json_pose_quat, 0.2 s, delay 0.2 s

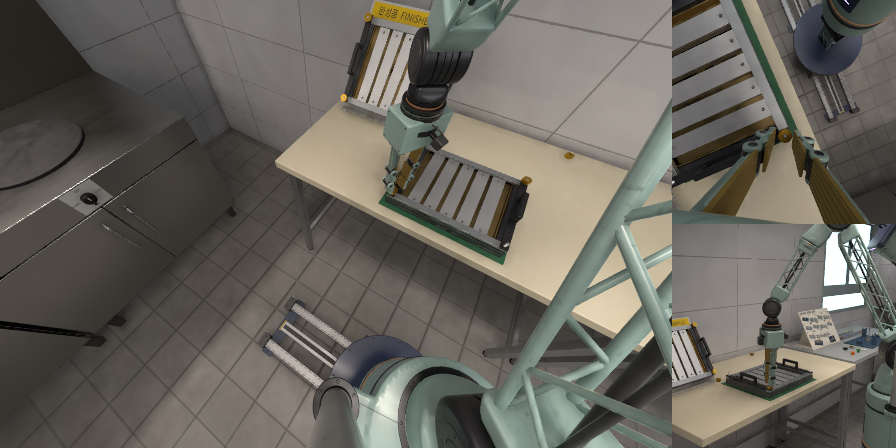R 544 250 92, 0 0 -100, -75 67 0, 34. Base. Camera 42 236 634, 47 20 -86, 39 -92 0
{"arm": {"position": [0.544, 0.250, 0.092], "rotation": [0.001, -0.408, 0.913, 0.000], "gripper": 0.034}, "base": [0.000, 0.000, 0.000]}

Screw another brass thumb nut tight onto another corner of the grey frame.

{"arm": {"position": [0.596, 0.187, 0.111], "rotation": [0.002, -0.534, 0.845, -0.001], "gripper": 0.040}}
